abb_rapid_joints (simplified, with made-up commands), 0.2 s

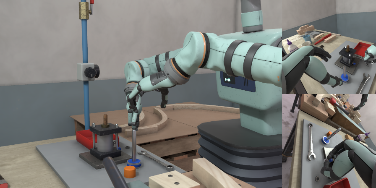R joints 64 56 -58 123 84 -69 38, 427 -63 83, -1 0 -100, 49 87 0, 4, tips 15 26 90, 15 47 92, 6 37 53. L joints 54 76 -36 130 91 -61 85, 448 130 200, -11 -56 -82, -98 20 0, 60, tips 12 -3 105, 20 -75 105, 6 -76 105. Torso joints 222. Base. Camera 705 865 346, -30 -94 -15, -95 31 0
T_ROB_R: MoveAbsJ [63.5,55.7,-57.6,123.0,83.9,-69.3,37.7], v10, fine, tool0;
T_ROB_R: g_MoveTo 3.7;
T_ROB_R: Set_thumb [15.0,26.1,90.1];
T_ROB_R: Set_index [15.3,47.4,92.0];
T_ROB_R: Set_middle [5.7,37.4,52.8];
T_ROB_L: MoveAbsJ [54.4,75.7,-36.1,129.9,91.2,-60.7,85.2], v10, fine, tool0;
T_ROB_L: g_MoveTo 60.1;
T_ROB_L: Set_thumb [12.3,-2.8,104.9];
T_ROB_L: Set_index [20.4,-75.3,105.1];
T_ROB_L: Set_middle [5.6,-75.6,105.2];
Set_torso [222.0];
Set_base [0.0,0.0,0.0];

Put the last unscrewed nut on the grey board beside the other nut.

T_ROB_R: MoveAbsJ [57.5,53.1,-59.6,120.0,76.4,-65.4,33.9], v300, fine, tool0;
T_ROB_R: g_MoveTo 2.1;
T_ROB_R: Set_thumb [14.0,26.1,89.1];
T_ROB_R: Set_index [15.4,45.4,91.0];
T_ROB_R: Set_middle [5.7,37.4,53.8];
T_ROB_L: g_MoveTo 60.3;
T_ROB_L: Set_thumb [12.4,-2.5,104.8];
T_ROB_L: Set_index [20.4,-74.9,105.1];
T_ROB_L: Set_middle [5.6,-75.8,105.3];
Set_base [0.1,0.0,0.0];
